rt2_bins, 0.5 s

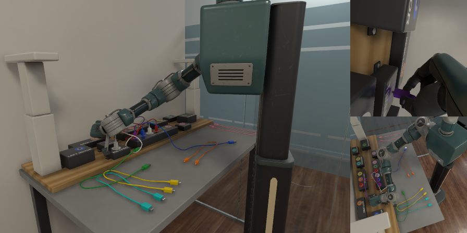R 604 -128 78, 20 -82 -53, 98 19 8, 0, tips 14 37 123, 16 58 126, 7 45 63, -10 43 56, -22 41 51. Base. Camera -5 673 402, 30 -92 -23, -95 -31 -1

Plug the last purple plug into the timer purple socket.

0 128 127 126 129 129 174 255 128 128 128 128 128 128 128 128 128 128 128 128 128 128 128 128 128 128
